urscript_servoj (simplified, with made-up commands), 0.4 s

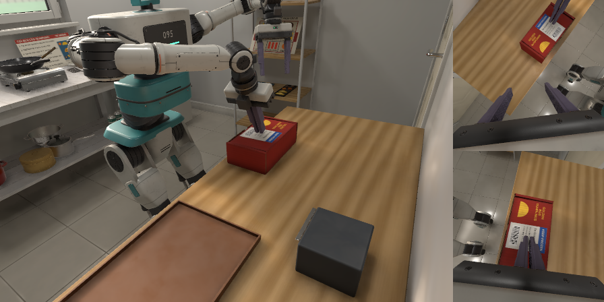R joints 96 30 -100 89 -72 62 -37, 510 -31 103, 3 42 -91, 100 0 4, 4. L joints 127 66 -114 116 -71 78 1, 430 255 203, 17 -21 -96, -72 -69 2, 88. Torso joints 322. Base. Camera 867 -748 480, -49 72 -50, 84 54 -5
right: servoj([1.6696, 0.5308, -1.7392, 1.5507, -1.2551, 1.0759, -0.6455])
right: rq_move(246)
left: servoj([2.2235, 1.1478, -1.9849, 2.0204, -1.2437, 1.3585, 0.0244])
left: rq_move(80)
set_torso([0.322])
set_base([0.000, 0.000, 0.0000])

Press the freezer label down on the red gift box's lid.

right: servoj([1.6644, 0.5305, -1.7415, 1.5503, -1.2589, 1.0711, -0.6463])
right: rq_move(255)
set_base([0.000, 0.000, 0.0001])
